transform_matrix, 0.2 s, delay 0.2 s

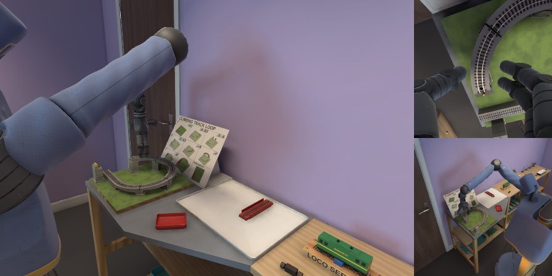R 643 299 122, 1 -1 -100, -37 -93 1, 52, tips 0 -38 176, 15 36 178, -15 37 178. Camera 98 -824 566, 63 72 -29, 76 -65 2
matrix: 0.930 -0.367 0.010 0.643 -0.367 -0.930 -0.015 0.299 0.015 0.010 -1.000 0.122; gripper: 0.052; thumb: 0.000 -0.038 0.176; index: 0.015 0.036 0.178; middle: -0.015 0.037 0.178

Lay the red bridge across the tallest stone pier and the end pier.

matrix: 0.937 -0.329 0.120 0.664 -0.333 -0.942 0.023 0.222 0.105 -0.061 -0.993 0.171
